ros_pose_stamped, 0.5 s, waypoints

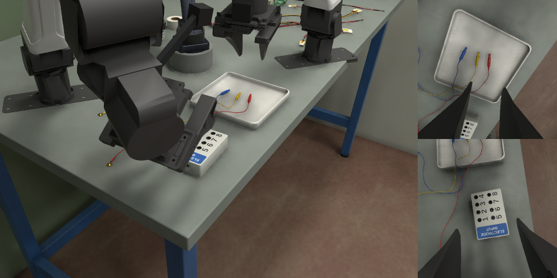R 349 -110 949, -35 41 -84, 75 66 1, 75. L 200 57 958, 0 -1 -100, 64 77 -1, 40. Camera 792 -233 1245, -76 27 -60, 33 95 1
right_pose: {position: {x: 0.3488, y: -0.1101, z: 0.9485}, orientation: {x: -0.392, y: -0.876, z: -0.120, w: 0.256}}
right_gripper: {position: 0.0745}
left_pose: {position: {x: 0.1997, y: 0.0571, z: 0.9579}, orientation: {x: -0.337, y: -0.941, z: 0.003, w: 0.000}}
left_gripper: {position: 0.0396}

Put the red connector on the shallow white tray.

finished: true
